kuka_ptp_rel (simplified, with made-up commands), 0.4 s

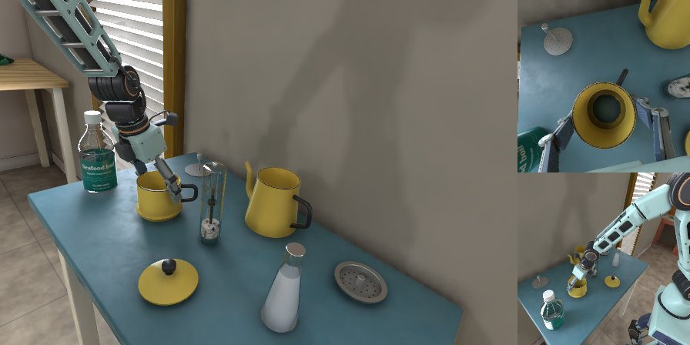R joints -26 25 -10 117 -8 19 28, 531 120 68, 34 -2 -94, -5 -100 0, 103. Torso joints 420. Base. Camera 97 -380 468, 79 42 -45, 53 -84 14

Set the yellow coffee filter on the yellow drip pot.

PTP_REL {A1 0.02, A2 -0.67, A3 0.02, A4 -0.04, A5 -0.01, A6 0.68, A7 -0.10}
GRIP(93.3)
